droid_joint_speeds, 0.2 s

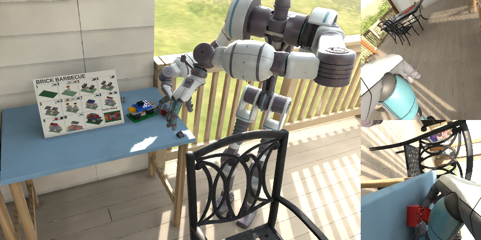R joints -37 24 35 115 95 -57 -135, 281 -484 787, 69 -12 -71, 16 99 0, 14, tips 24 35 134, 25 83 136, 9 55 93. L joints 107 18 -98 103 -123 80 -90, 682 -127 1126, 0 0 -100, -100 0 0, 119, tips 21 13 152, 30 -130 154, 6 -130 154. Torso joints 550. Base. Camera 1585 393 1803, -72 -42 -56, -54 84 7

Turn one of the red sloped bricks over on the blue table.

[0.00, 0.00, 0.00, 0.00, 0.00, 0.00, 0.00, 0.88, 0.004, -0.012, -0.004, 0.006, -0.017, -0.008, 0.000, -0.005, -0.020, 0.00, 0.00, 0.00, 0.00, 0.00, 0.00, 0.00, 0.00, 0.000, 0.000, 0.000, 0.000, 0.000, 0.000, 0.000, 0.000, 0.000, 0.000, 0.000, 0.000, 0.00]
